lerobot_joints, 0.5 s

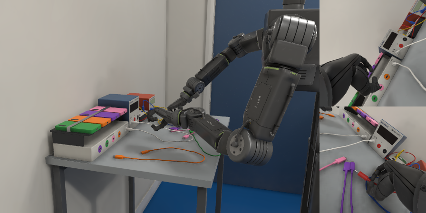R joints 76 65 -117 97 59 -12 37, 492 -290 836, -2 18 -98, 94 34 4, 0, tips 15 31 91, 17 43 92, 5 38 54, -8 35 49, -18 34 44. L joints 13 13 -53 98 -59 -44 59, 528 -14 901, 77 4 -64, -61 36 -71, 6, tips 15 -26 90, 15 -53 92, 6 -36 62, -8 -34 55, -18 -32 50. Torso joints 783. Base. Camera 176 1079 1255, 26 -93 -24, -96 -27 1
{"right_j1.pos": 75.6, "right_j2.pos": 65.4, "right_j3.pos": -117.1, "right_j4.pos": 96.8, "right_j5.pos": 58.8, "right_j6.pos": -11.6, "right_j7.pos": 37.3, "right_grip.pos": 0, "right_thumb_x.pos": 15.0, "right_thumb_y.pos": 30.6, "right_thumb_z.pos": 90.6, "right_index_x.pos": 16.7, "right_index_y.pos": 43.1, "right_index_z.pos": 91.5, "right_middle_x.pos": 5.2, "right_middle_y.pos": 37.9, "right_middle_z.pos": 54.0, "right_ring_x.pos": -7.9, "right_ring_y.pos": 34.6, "right_ring_z.pos": 48.5, "right_little_x.pos": -17.9, "right_little_y.pos": 33.8, "right_little_z.pos": 44.2, "left_j1.pos": 12.6, "left_j2.pos": 13.0, "left_j3.pos": -52.8, "left_j4.pos": 98.5, "left_j5.pos": -59.2, "left_j6.pos": -44.0, "left_j7.pos": 59.2, "left_grip.pos": 8, "left_thumb_x.pos": 14.5, "left_thumb_y.pos": -25.6, "left_thumb_z.pos": 90.4, "left_index_x.pos": 15.0, "left_index_y.pos": -53.2, "left_index_z.pos": 91.7, "left_middle_x.pos": 5.5, "left_middle_y.pos": -36.1, "left_middle_z.pos": 62.0, "left_ring_x.pos": -8.1, "left_ring_y.pos": -33.9, "left_ring_z.pos": 55.2, "left_little_x.pos": -17.8, "left_little_y.pos": -32.4, "left_little_z.pos": 50.1, "t1.pos": 783.2, "forward.pos": 0.0, "left.pos": 0.0, "turn_left.pos": 0.0}

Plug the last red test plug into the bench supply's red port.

{"right_j1.pos": 78.4, "right_j2.pos": 66.5, "right_j3.pos": -118.3, "right_j4.pos": 98.8, "right_j5.pos": 60.9, "right_j6.pos": -12.9, "right_j7.pos": 36.0, "right_grip.pos": 0, "right_thumb_x.pos": 14.8, "right_thumb_y.pos": 35.5, "right_thumb_z.pos": 88.1, "right_index_x.pos": 16.7, "right_index_y.pos": 38.7, "right_index_z.pos": 88.9, "right_middle_x.pos": 5.2, "right_middle_y.pos": 37.9, "right_middle_z.pos": 53.9, "right_ring_x.pos": -8.9, "right_ring_y.pos": 35.5, "right_ring_z.pos": 47.7, "right_little_x.pos": -17.7, "right_little_y.pos": 33.7, "right_little_z.pos": 44.3, "left_j1.pos": 12.6, "left_j2.pos": 13.0, "left_j3.pos": -52.8, "left_j4.pos": 98.4, "left_j5.pos": -59.1, "left_j6.pos": -44.0, "left_j7.pos": 59.2, "left_grip.pos": 8, "left_thumb_x.pos": 14.4, "left_thumb_y.pos": -26.2, "left_thumb_z.pos": 90.3, "left_index_x.pos": 14.9, "left_index_y.pos": -53.4, "left_index_z.pos": 91.9, "left_middle_x.pos": 5.5, "left_middle_y.pos": -35.8, "left_middle_z.pos": 61.5, "left_ring_x.pos": -8.2, "left_ring_y.pos": -33.8, "left_ring_z.pos": 54.5, "left_little_x.pos": -17.4, "left_little_y.pos": -32.3, "left_little_z.pos": 50.0, "t1.pos": 783.1, "forward.pos": 0.0, "left.pos": 0.0, "turn_left.pos": 0.0}
